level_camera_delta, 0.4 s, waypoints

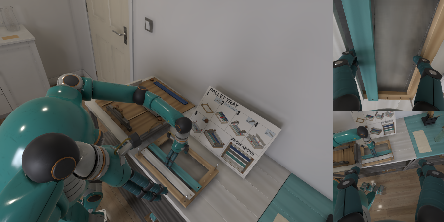R -15 425 270, 53 73 43, 57 6 -82, 126, tips 0 -75 146, 12 74 147, -12 74 147. L 140 827 595, 3 100 0, 71 -2 70, 122, tips 0 66 147, 12 -74 146, -12 -73 146. Base. Camera 1683, 7 66 75, 99 -10 0

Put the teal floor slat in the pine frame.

R499500500 L479464530499527485504t500511496i500500499m500499498 B500500500
